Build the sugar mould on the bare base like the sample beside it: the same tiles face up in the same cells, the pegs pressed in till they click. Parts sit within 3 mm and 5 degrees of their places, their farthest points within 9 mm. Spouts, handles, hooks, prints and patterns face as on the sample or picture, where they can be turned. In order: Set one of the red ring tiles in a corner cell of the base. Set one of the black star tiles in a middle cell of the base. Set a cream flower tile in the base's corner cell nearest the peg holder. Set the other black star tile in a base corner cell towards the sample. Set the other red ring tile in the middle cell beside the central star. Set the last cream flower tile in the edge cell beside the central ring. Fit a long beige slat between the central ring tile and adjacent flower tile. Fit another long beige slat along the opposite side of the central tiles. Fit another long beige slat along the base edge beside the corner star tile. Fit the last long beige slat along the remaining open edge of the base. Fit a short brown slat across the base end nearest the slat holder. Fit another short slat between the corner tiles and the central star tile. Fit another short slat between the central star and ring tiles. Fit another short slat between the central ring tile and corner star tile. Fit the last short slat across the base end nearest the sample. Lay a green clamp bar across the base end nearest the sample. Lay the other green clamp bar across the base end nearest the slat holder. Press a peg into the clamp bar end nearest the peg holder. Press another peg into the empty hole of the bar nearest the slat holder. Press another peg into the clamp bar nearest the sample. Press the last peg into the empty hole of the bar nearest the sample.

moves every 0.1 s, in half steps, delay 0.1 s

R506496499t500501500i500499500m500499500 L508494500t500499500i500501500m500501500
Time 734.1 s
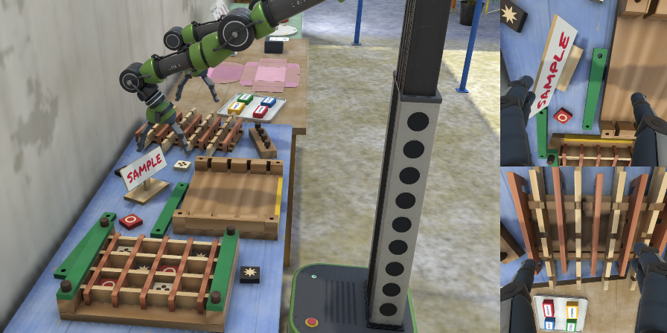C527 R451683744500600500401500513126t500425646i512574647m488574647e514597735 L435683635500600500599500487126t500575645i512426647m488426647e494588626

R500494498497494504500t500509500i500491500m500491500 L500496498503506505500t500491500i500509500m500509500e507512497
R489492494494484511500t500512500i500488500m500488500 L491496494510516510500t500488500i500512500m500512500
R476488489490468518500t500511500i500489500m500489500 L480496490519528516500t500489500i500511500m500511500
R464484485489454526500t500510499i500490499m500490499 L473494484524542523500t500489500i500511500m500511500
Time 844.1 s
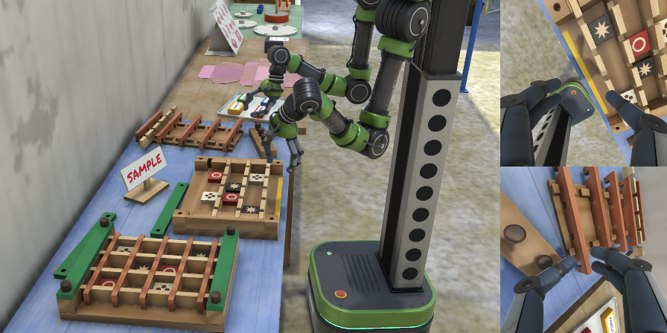C527 R501697750432573494430438535019t500482645i512517647m488518647e606681767 L524682610497600498421499561059t500539646i512462647m488462647e594678643

R487498587465566483500
R487498587465568481500
R489498586465568481500
R487498585465568481500
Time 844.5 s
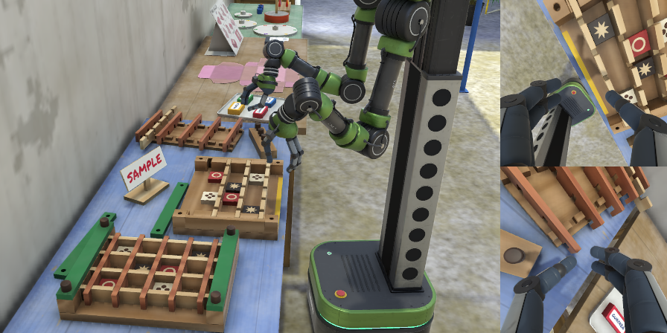C527 R499697766440580503446457572019t500482645i512517647m488518647e602681767 L524682611497600498421499561059t500539646i512462647m488462647e594678643

R487498585467568483500
R487498585469570484500
R489500586468570486500
R487498585470570486500
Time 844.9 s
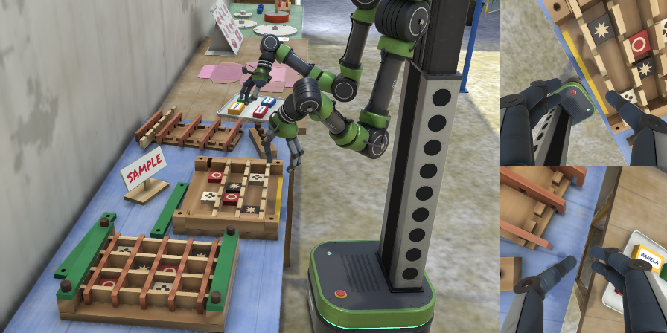C527 R497697781452587509479479595019t500482645i512517647m488518647e596680770 L524682611497600498421499561059t500539646i512462647m488462647e594678643

R488498583470572488500
R488498583472572488500
R490500584474572489500
R488498583476572489500
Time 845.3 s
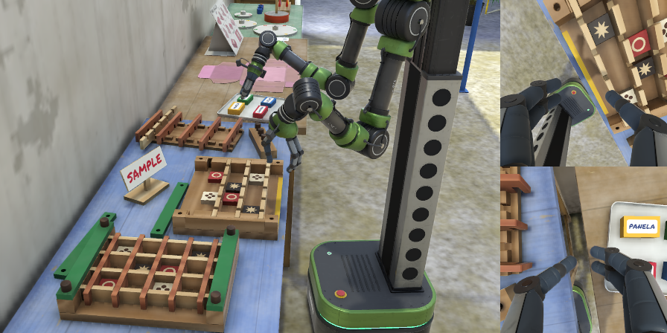C527 R494697796464593511522497598019t500482645i512517647m488518647e591679774 L524682611497600498421499561059t500539646i512462647m488462647e594678643

R488498583476574489500
R488498583478574489500
R488500583478574489500
R487500585480574490500
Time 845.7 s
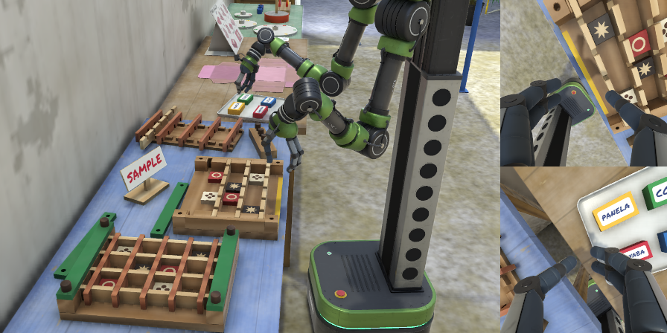C527 R492698811476597510562508578019t500482645i512517647m488518647e587678778 L524682611497600498421499561059t500539646i512462647m488462647e594678643

R488498583482576490500
R490498584484576491500
R490498584484576491500
R490498582486576489500
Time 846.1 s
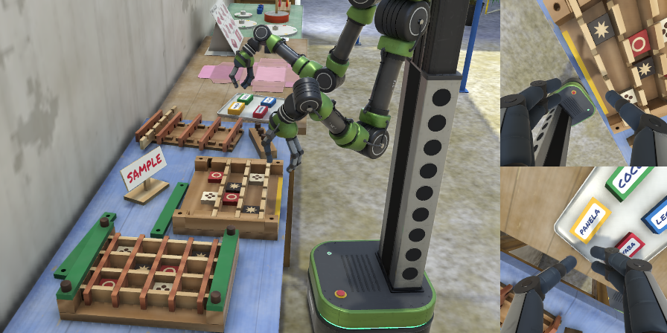C527 R490698826486599507591510540019t500482645i512517647m488518647e582676784 L524682611497600498421499561059t500539646i512462647m488462647e594678643

R488498581488574489500
R489504575490570490500
R489514567490564490500
R492524551494548491500
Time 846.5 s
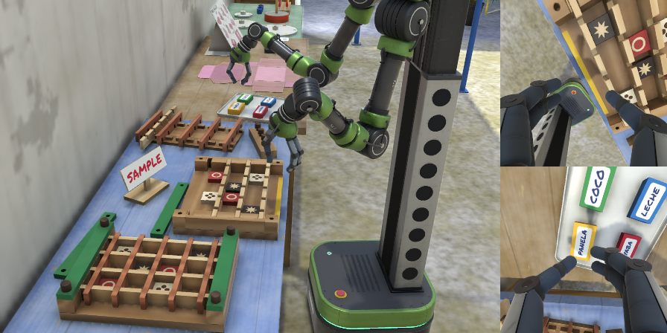C527 R488699840495600502600505496019t500482645i512517647m488518647e576673790 L524682611497600498421499561059t500539646i512462647m488462647e594678643

R495530536495534493500
R500524518499518496500
hold
hold
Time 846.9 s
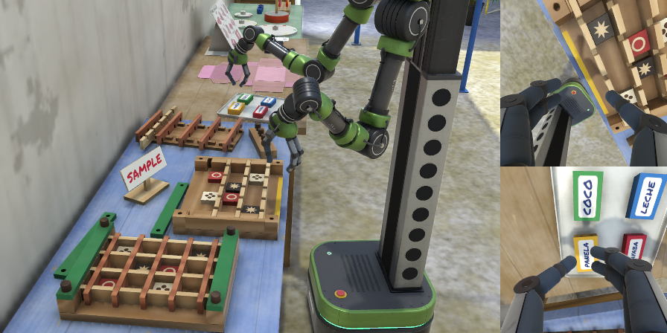C527 R487703846500600499597500476019t500482645i512517647m488518647e572670793 L524682611497600498421499561059t500539646i512462647m488462647e594678643

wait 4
R500498498
hold
hold
R502498498
